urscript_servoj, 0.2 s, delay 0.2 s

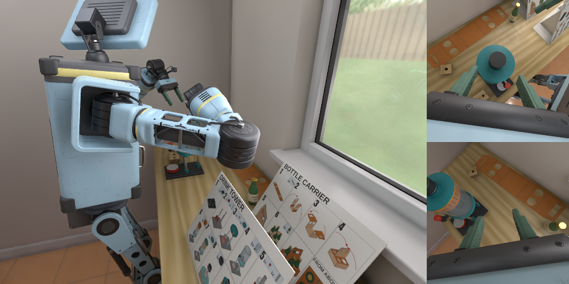R joints 83 48 -72 137 -121 74 49, 389 -93 326, 49 41 -77, 64 -77 -1, 54. L joints 57 52 -22 134 -89 94 2, 351 190 389, 26 -53 -81, -91 -42 -2, 74. Torso joints 516. Base. Camera -50 -870 641, 46 79 -40, 86 -51 -1
servoj([1.4548, 0.8340, -1.2651, 2.3944, -2.1189, 1.2960, 0.8624]) # right
rq_move(131) # right
servoj([0.9870, 0.9077, -0.3818, 2.3423, -1.5472, 1.6392, 0.0434]) # left
rq_move(84) # left
set_torso([0.516])
set_base([0.000, 0.000, 0.0000])

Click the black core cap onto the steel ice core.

servoj([1.0060, 0.9270, -0.3545, 2.3356, -1.5008, 1.6556, 0.0415]) # left
